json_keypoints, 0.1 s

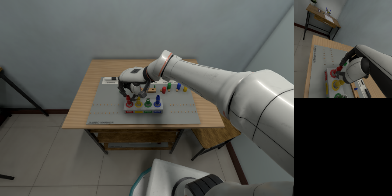R 398 370 938, 3 14 -99, 32 94 14, 6, tips 30 43 177, 30 90 178, 8 51 102, -13 47 96, -28 48 88. Camera 14 177 1435, 61 16 -77, 26 -97 0
{"arm": {"points": [395.0, 353.5, 1056.8, 394.1, 358.3, 936.2, 402.4, 382.5, 939.9], "thumb": [30.3, 43.3, 177.3], "index": [29.9, 89.7, 178.3], "middle": [8.2, 51.1, 102.5], "ring": [-13.0, 47.2, 96.0], "little": [-27.8, 47.8, 87.9]}}

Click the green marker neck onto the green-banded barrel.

{"arm": {"points": [396.0, 353.6, 1067.3, 395.1, 358.5, 946.7, 403.3, 382.6, 950.3], "thumb": [30.8, 42.7, 177.8], "index": [29.9, 89.9, 178.2], "middle": [8.4, 51.3, 102.9], "ring": [-13.3, 46.9, 95.2], "little": [-26.0, 48.8, 88.0]}}
